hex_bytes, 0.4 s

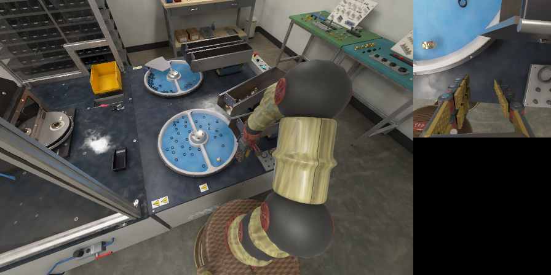R 210 814 447, 1 100 0, 89 -1 45, 45. Base. Camera 902, 0 81 58, 100 0 0

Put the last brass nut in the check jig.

9F841381E803802759A84800800800
